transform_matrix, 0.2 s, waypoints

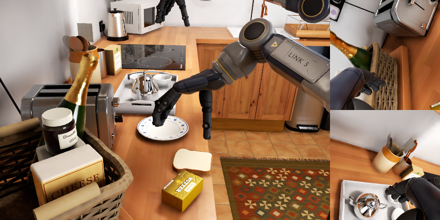R 544 -233 362, 1 3 -100, 84 -54 -1, 96, tips 15 -12 123, 21 106 124, 4 106 125, -13 107 122, -28 104 102. L 495 220 208, 19 34 -92, -95 30 -9, 94, tips 15 8 124, 21 -101 125, 4 -102 125, -13 -102 122, -28 -101 104. Camera 498 780 519, 6 -90 -43, -100 -7 1
right matrix: 0.538 0.843 0.010 0.544 0.843 -0.538 0.025 -0.233 0.026 -0.005 -1.000 0.362; gripper: 0.096; thumb: 0.015 -0.012 0.123; index: 0.021 0.106 0.124; middle: 0.004 0.106 0.125; ring: -0.013 0.107 0.122; little: -0.028 0.104 0.102
left matrix: -0.242 -0.950 0.195 0.495 -0.892 0.297 0.341 0.220 -0.382 -0.091 -0.920 0.208; gripper: 0.094; thumb: 0.015 0.008 0.124; index: 0.021 -0.101 0.125; middle: 0.004 -0.102 0.125; ring: -0.013 -0.102 0.122; little: -0.028 -0.101 0.104

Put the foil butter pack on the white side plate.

right matrix: 0.538 0.843 0.011 0.544 0.843 -0.538 0.025 -0.233 0.027 -0.004 -1.000 0.362
left matrix: -0.321 -0.911 0.258 0.487 -0.816 0.404 0.413 0.199 -0.481 -0.078 -0.873 0.178
